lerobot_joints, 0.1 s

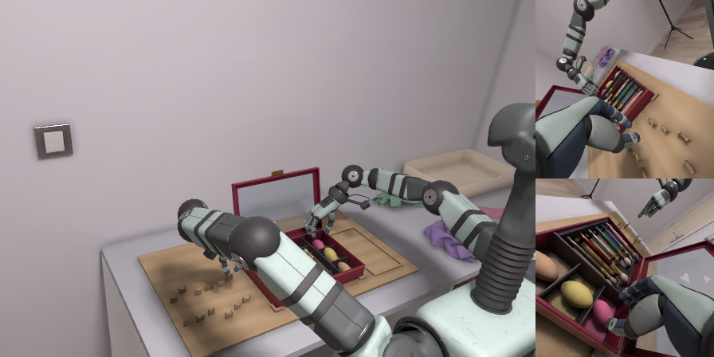R joints 109 9 12 39 -46 -58 -44, 632 -111 919, 0 -1 -100, 15 99 -1, 34, tips 13 16 104, 17 63 106, 3 63 106, -10 64 102. L joints 133 29 8 72 -28 -67 -80, 545 246 966, 0 -1 -100, 1 100 -1, 4, tips 13 -27 105, 13 -51 105, 6 -36 62, -8 -34 55. Torso joints 653. Base. Camera -226 695 1670, 74 -51 -45, -53 -84 8
{"right_j1.pos": 108.6, "right_j2.pos": 8.9, "right_j3.pos": 11.9, "right_j4.pos": 39.3, "right_j5.pos": -46.0, "right_j6.pos": -58.5, "right_j7.pos": -44.4, "right_grip.pos": 42, "right_thumb_x.pos": 12.7, "right_thumb_y.pos": 16.0, "right_thumb_z.pos": 104.4, "right_index_x.pos": 17.3, "right_index_y.pos": 62.6, "right_index_z.pos": 105.7, "right_middle_x.pos": 3.3, "right_middle_y.pos": 62.7, "right_middle_z.pos": 105.5, "right_ring_x.pos": -10.5, "right_ring_y.pos": 64.1, "right_ring_z.pos": 102.2, "left_j1.pos": 132.6, "left_j2.pos": 28.6, "left_j3.pos": 8.3, "left_j4.pos": 72.2, "left_j5.pos": -27.8, "left_j6.pos": -66.6, "left_j7.pos": -79.7, "left_grip.pos": 5, "left_thumb_x.pos": 13.2, "left_thumb_y.pos": -27.1, "left_thumb_z.pos": 104.9, "left_index_x.pos": 13.1, "left_index_y.pos": -51.5, "left_index_z.pos": 105.2, "left_middle_x.pos": 5.6, "left_middle_y.pos": -36.2, "left_middle_z.pos": 62.3, "left_ring_x.pos": -8.0, "left_ring_y.pos": -33.8, "left_ring_z.pos": 55.1, "t1.pos": 652.5, "forward.pos": 0.0, "left.pos": 0.0, "turn_left.pos": 0.0}

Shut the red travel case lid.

{"right_j1.pos": 110.2, "right_j2.pos": 9.4, "right_j3.pos": 14.1, "right_j4.pos": 38.4, "right_j5.pos": -45.4, "right_j6.pos": -61.7, "right_j7.pos": -43.5, "right_grip.pos": 42, "right_thumb_x.pos": 12.9, "right_thumb_y.pos": 15.9, "right_thumb_z.pos": 104.3, "right_index_x.pos": 17.3, "right_index_y.pos": 62.4, "right_index_z.pos": 105.7, "right_middle_x.pos": 3.3, "right_middle_y.pos": 62.5, "right_middle_z.pos": 105.6, "right_ring_x.pos": -10.5, "right_ring_y.pos": 63.2, "right_ring_z.pos": 102.2, "left_j1.pos": 132.6, "left_j2.pos": 28.6, "left_j3.pos": 8.4, "left_j4.pos": 72.1, "left_j5.pos": -27.8, "left_j6.pos": -66.6, "left_j7.pos": -79.6, "left_grip.pos": 6, "left_thumb_x.pos": 13.0, "left_thumb_y.pos": -26.9, "left_thumb_z.pos": 104.4, "left_index_x.pos": 13.1, "left_index_y.pos": -51.4, "left_index_z.pos": 105.2, "left_middle_x.pos": 5.6, "left_middle_y.pos": -36.4, "left_middle_z.pos": 62.0, "left_ring_x.pos": -8.1, "left_ring_y.pos": -33.9, "left_ring_z.pos": 54.5, "t1.pos": 652.5, "forward.pos": 0.1, "left.pos": -0.1, "turn_left.pos": 0.0}
